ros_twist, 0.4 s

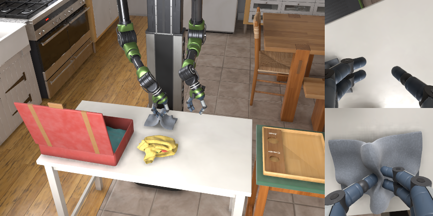R 389 79 54, 0 0 -100, -3 -100 0, 4, tips 0 -10 143, 12 11 146, -12 11 145. L 362 288 98, 0 0 -100, 42 91 0, 40, tips 0 29 145, 12 -28 146, -12 -28 146. Base. Camera 2012 488 1232, -81 -20 -56, -23 97 -1

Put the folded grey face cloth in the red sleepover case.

right_twist: {linear: {x: 0.019, y: -0.006, z: 0.099}, angular: {x: 0.01, y: -0.14, z: 0.08}}
right_gripper: {position: 0.001}
right_thumb: {thumb_x: 0.000, thumb_y: 0.000, thumb_z: 0.000}
right_index: {index_x: 0.000, index_y: 0.000, index_z: 0.000}
right_middle: {middle_x: 0.000, middle_y: 0.000, middle_z: 0.000}
left_twist: {linear: {x: 0.000, y: 0.000, z: 0.000}, angular: {x: 0.00, y: 0.00, z: 0.00}}
left_gripper: {position: 0.040}
left_thumb: {thumb_x: 0.000, thumb_y: 0.000, thumb_z: 0.000}
left_index: {index_x: 0.000, index_y: 0.000, index_z: 0.000}
left_middle: {middle_x: 0.000, middle_y: 0.000, middle_z: 0.000}
cmd_vel: {linear: {x: 0.000, y: 0.000}, angular: {z: 0.000}}
